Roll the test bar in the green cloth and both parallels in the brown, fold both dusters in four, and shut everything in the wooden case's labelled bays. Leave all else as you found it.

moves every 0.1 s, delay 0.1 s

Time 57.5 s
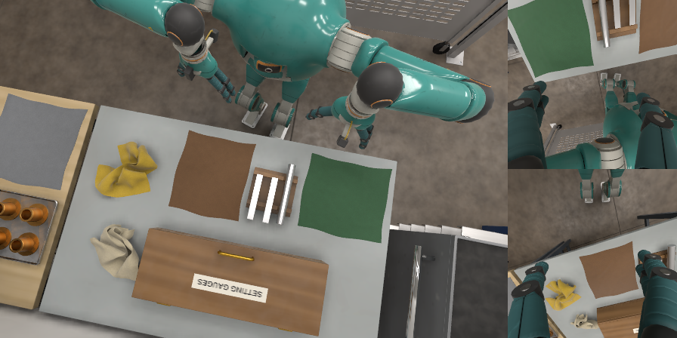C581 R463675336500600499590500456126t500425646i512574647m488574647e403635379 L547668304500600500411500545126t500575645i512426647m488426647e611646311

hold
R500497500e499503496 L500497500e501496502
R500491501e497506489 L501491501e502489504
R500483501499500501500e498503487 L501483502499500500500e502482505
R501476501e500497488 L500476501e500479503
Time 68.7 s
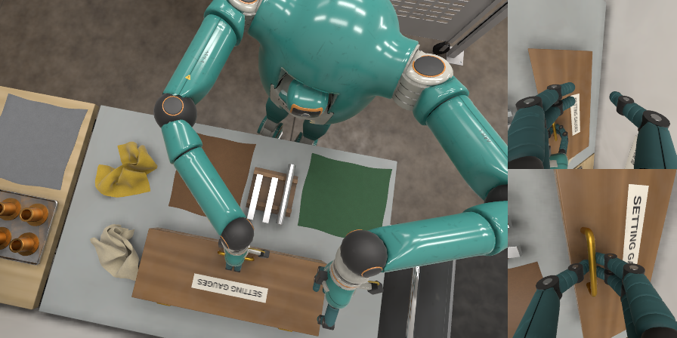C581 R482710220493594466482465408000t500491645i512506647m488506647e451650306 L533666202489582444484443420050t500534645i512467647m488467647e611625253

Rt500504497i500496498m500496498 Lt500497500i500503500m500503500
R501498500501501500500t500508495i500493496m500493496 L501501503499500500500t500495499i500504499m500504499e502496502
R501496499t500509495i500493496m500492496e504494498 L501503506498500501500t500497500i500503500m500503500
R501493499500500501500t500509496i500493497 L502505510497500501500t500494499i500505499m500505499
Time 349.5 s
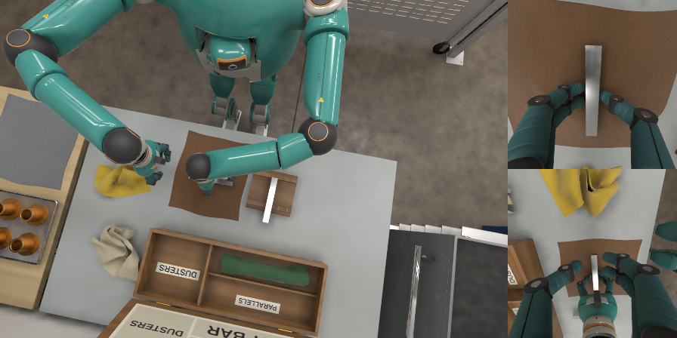C581 R429697283501600500519500598029t500476645i512522647m488522646e374640336 L461731279500600500479500402024t500521646i512480647m488480647e532661296

L509478497500489500500
L516481495500485500500
L521484493500484500500
L523490493500483500500
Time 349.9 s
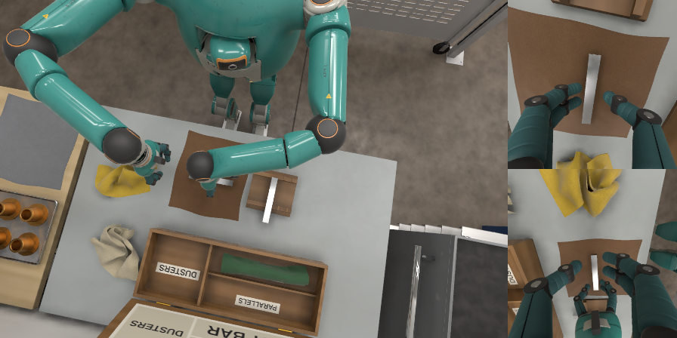C581 R429697284501600500519500598029t500476645i512522647m488522646e374640336 L463723278500600500490500401031t500525646i512477647m488477647e536655296

L521496493500483500500
L519500494501484500500
L517500494501484500500
L517500494500483499500
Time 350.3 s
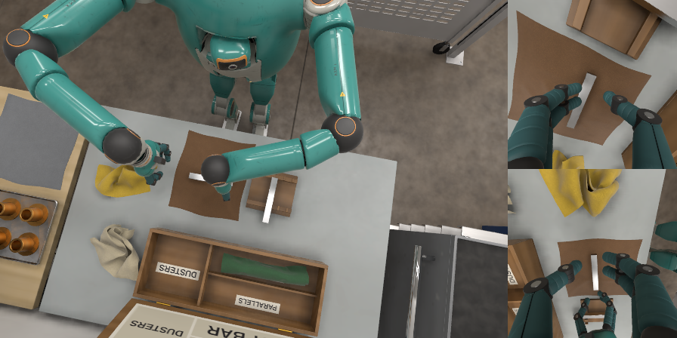C581 R429697283501600500519500598029t500476645i512522647m488522646e374640336 L474719275500600500518500402031t500525646i512477647m488476647e545654296

L517500495500483499500
L517500495500484500500
L517500495500484500500
L517500495500484500500
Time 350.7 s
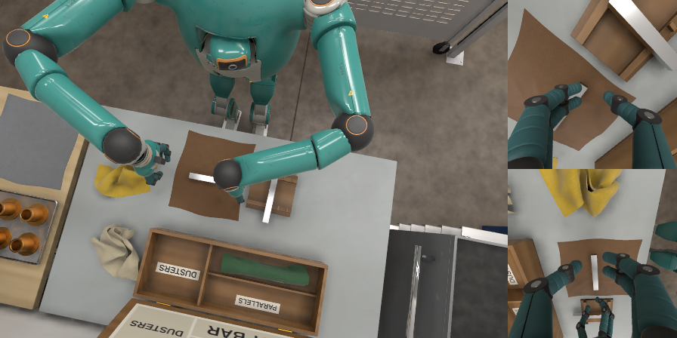C581 R429697283501600500519500598029t500476645i512522647m488522646e374640336 L481719272500600500541500409031t500525646i512477647m488476647e551653297

L517500495500483500500
L516500495500483500500
L516500495500484500500
L517500495500484500500
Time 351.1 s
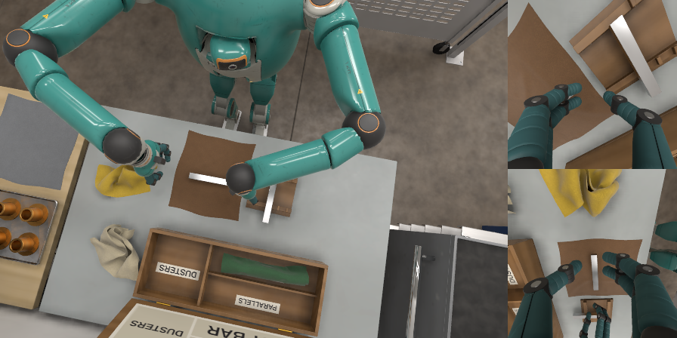C581 R429697283501600500519500598029t500476645i512522647m488522646e374640336 L488719270500600500563500422031t500525646i512477647m488476647e557653298

L517500495500483500500
L517500495500483500500
L516500495500484500500
L517500495500484500500
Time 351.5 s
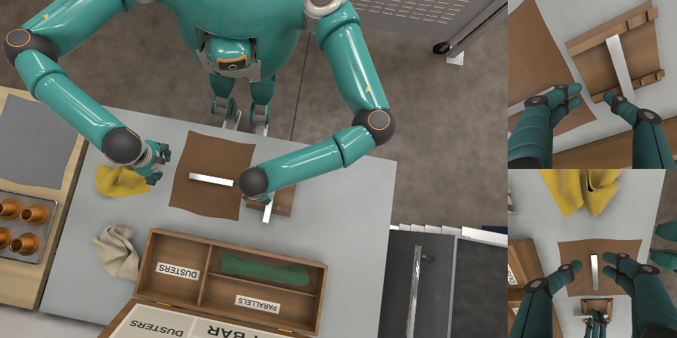C581 R429697283501600500519500598029t500476645i512522647m488522646e374640336 L495719268500600500580500440031t500525646i512477647m488476647e562653299

L518500495500483500500
L519502494500484500500
L519505494500484500500
L516508495500485500500
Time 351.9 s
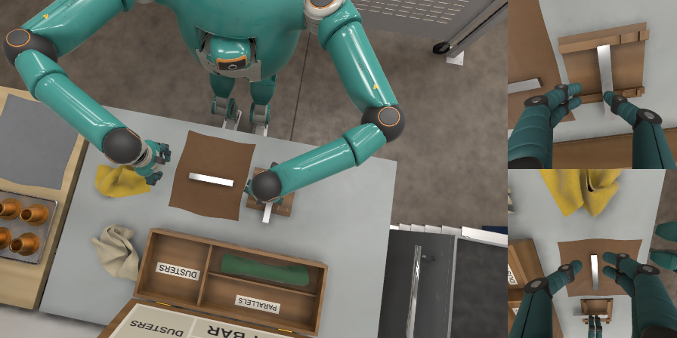C581 R429697283501600500519500598029t500476645i512522647m488522646e374640336 L503720266500600500592500462031t500525646i512477647m488476647e568652301

L512510496500488500500e506500502
L507511498500493500500
L502510499
L500507500
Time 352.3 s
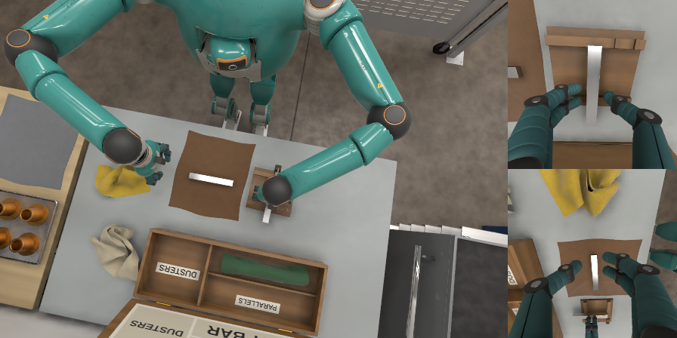C581 R429697283501600500519500598029t500476645i512522647m488522646e374640336 L508724264500600500598500478031t500525646i512477647m488476647e571653302

hold
L500500500
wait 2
L500501500
L500503500
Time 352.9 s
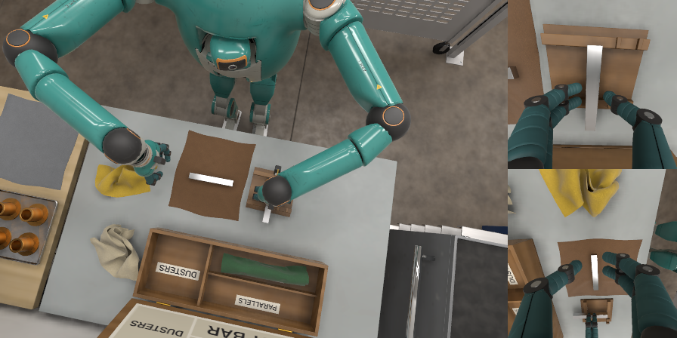C581 R429697283501600500519500598029t500476645i512522647m488522646e374640336 L508725264500600500598500478031t500525646i512477647m488476647e571654302

L500505500
L500506500
L501506500
L501506499
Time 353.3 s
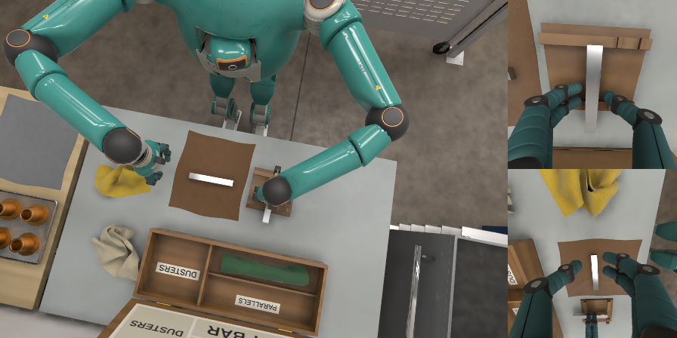C581 R429697283501600500519500598029t500476645i512522647m488522646e374640336 L508727264500600500598500478031t500525646i512477647m488476647e571655302

L500504499
L500503500
hold
hold
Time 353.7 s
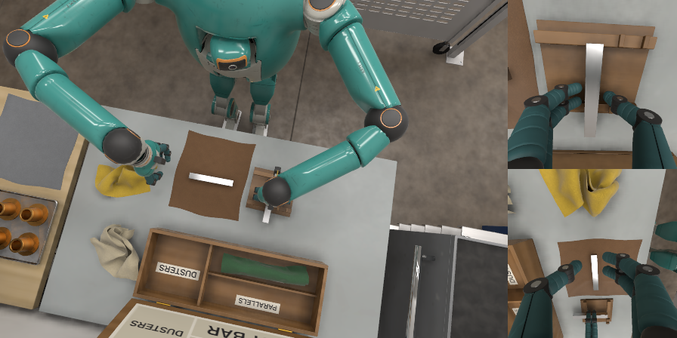C581 R429697283501600500519500598029t500476645i512522647m488522646e374640336 L509729264500600500598500478031t500525646i512477647m488476647e570656302

L500501500
hold
hold
Lt500495500i500505500m500505500
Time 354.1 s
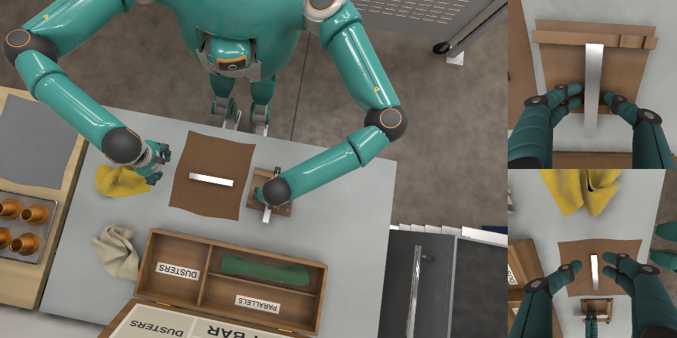C581 R429697283501600500519500598029t500476645i512522647m488522646e374640336 L509730264500600500598500478031t500525646i512477647m488476647e570656302

hold
Lt500495500i500505500m500505500
Lt500495500i500505500m500505500
Lt500495500i500505500m500505500
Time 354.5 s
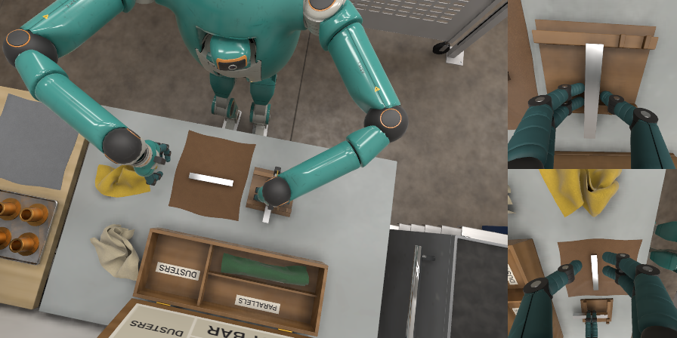C581 R429697283501600500519500598029t500476645i512522647m488522646e374640336 L509729264500600500598500478021t500520646i512482647m488481647e570656302

Lt500495500i500501500m500505500
Lt500497499i500503499m500503499
Lt500491496i500508497m500507497
Lt500485493i500513495m500512495
Lt500483492i500514494m500514494
Li500514495
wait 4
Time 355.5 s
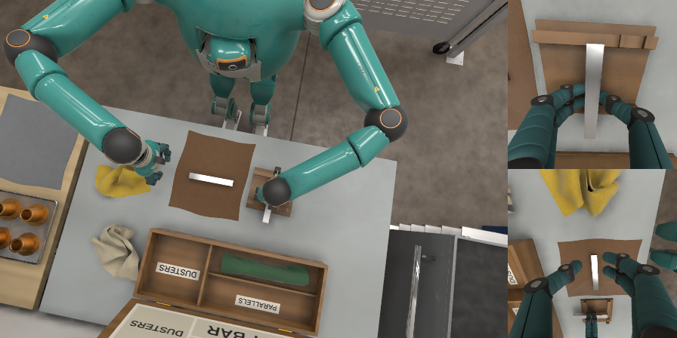C581 R429697283501600500519500598029t500476645i512522647m488522646e374640336 L509730264500600500598500478015t500516645i512484646m488484646e570656302

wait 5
L500491501
L499482501500501500500
L496478501500505500500
L492481503500510500500
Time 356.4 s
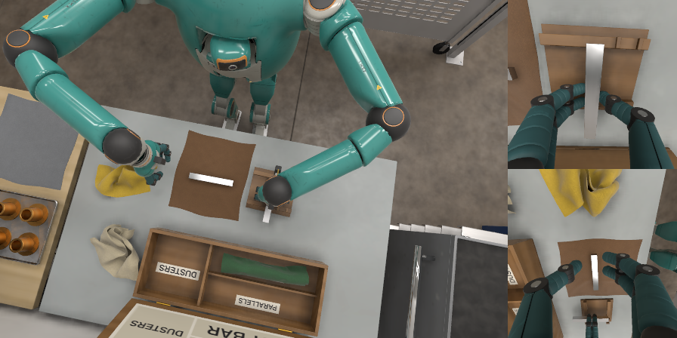C581 R429697283501600500519500598029t500476645i512522647m488522646e374640336 L509726264500600500598500478015t500516645i512484646m488484646e571654302

L486485504500513500500
L481489505500515500500
L479493505500516499500
L479495505500516500500
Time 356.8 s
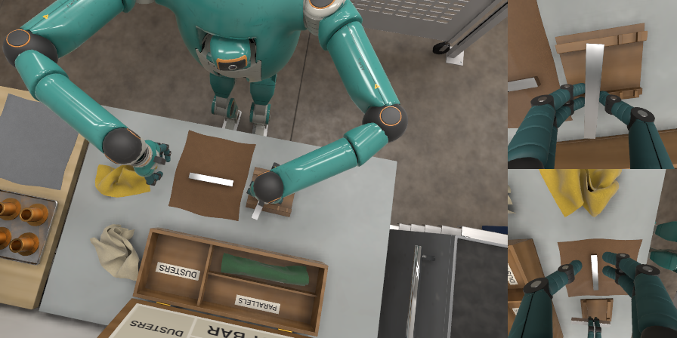C581 R429697283501600500519500598029t500476645i512522647m488522646e374640336 L502719266500600500591500458015t500516645i512484646m488484646e568652301

L480497505500515500500
L481498505500515500500
L483500505500516500500
L483500505500516500500
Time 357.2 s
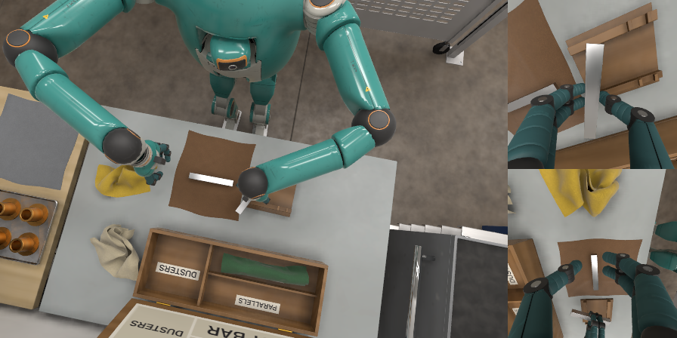C581 R429697283501600500519500598029t500476645i512522647m488522646e374640336 L494719268501600500578500438015t500516645i512484646m488484646e561652299

L483499505500515500500
L484499505500515500500
L484500505500516501500
L484500505500516501500
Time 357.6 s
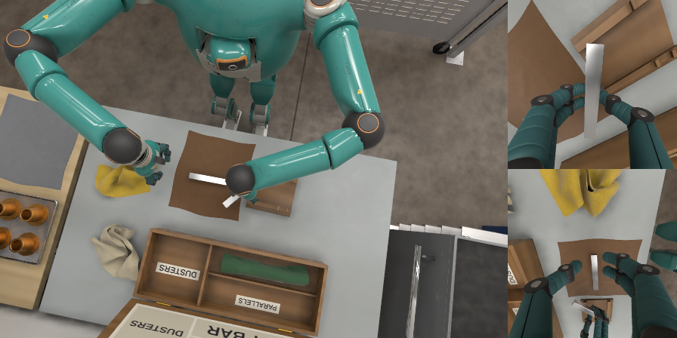C581 R429697283501600500519500598029t500476645i512522647m488522646e374640336 L487719270501600500564500423015t500516645i512484646m488484646e556653298

L483499505500515500500
L483499505499515500500
L484500505499515500500
L485500505500516500500
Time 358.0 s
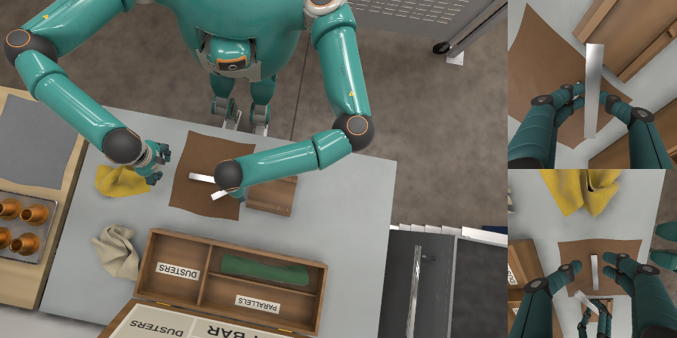C581 R429697283501600500519500598029t500476645i512522647m488522646e374640336 L479719272500600500542500409015t500516645i512484646m488484646e550653296

L485500505500516500500
L484501505500516500500
L484501505500515500500
L484500506500515500500
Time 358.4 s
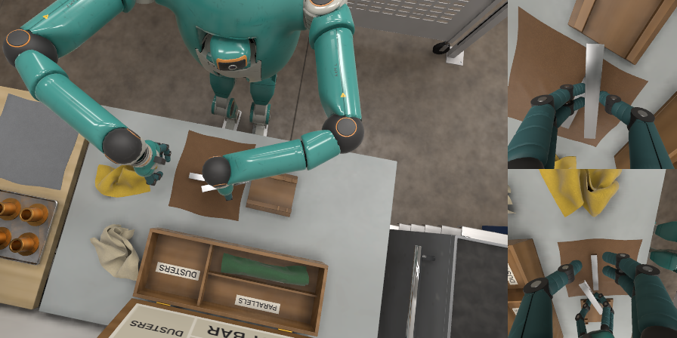C581 R429697283501600500519500598029t500476645i512522647m488522646e374640336 L473720274500600500519500402015t500516645i512484646m488484646e544654296

L484500506500516500500
L484501505500516500500
L483505505500515500500
L483509506500515501500
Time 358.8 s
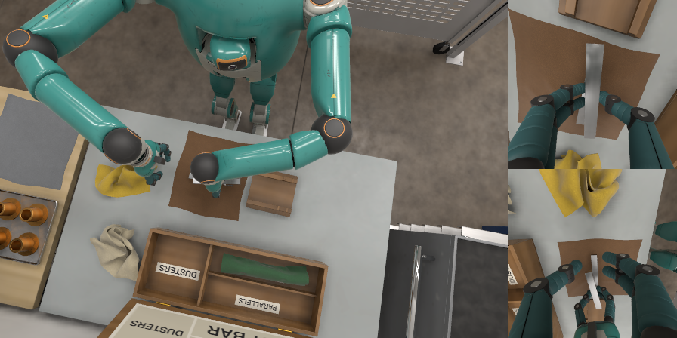C581 R429697283501600500519500598029t500476645i512522647m488522646e374640336 L467720276501600500499500400015t500516645i512484646m488484646e538655295

L486512506500513501500
L492513504500510500500
L496513502
L499511500
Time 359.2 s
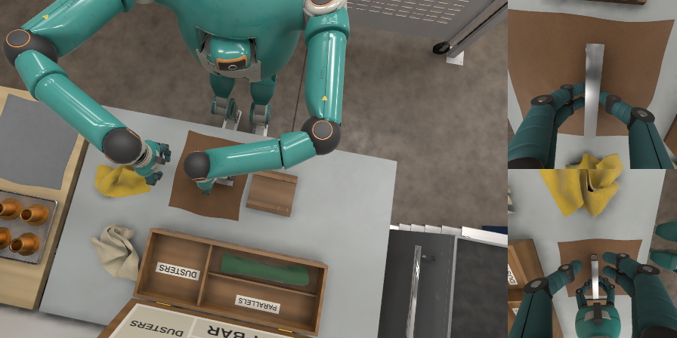C581 R429697283501600500519500598029t500476645i512522647m488522646e374640336 L461726279500600500479500402015t500516645i512484646m488484646e533658296

L500506500
hold
hold
hold
L499500500
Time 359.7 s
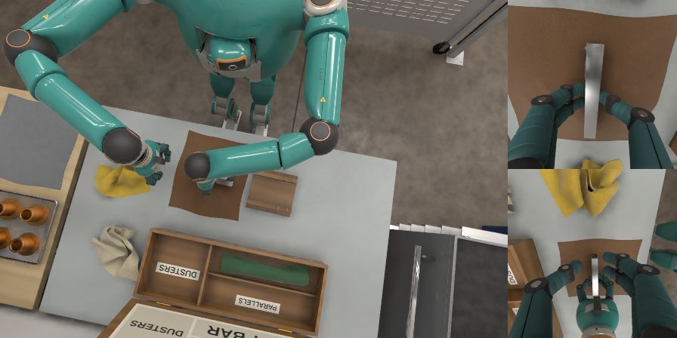C581 R429697283501600500519500598029t500476645i512522647m488522646e374640336 L461728279500600500479500402015t500516645i512484646m488484646e532660296

L499501500
L500502500500499500500
L500502500
hold
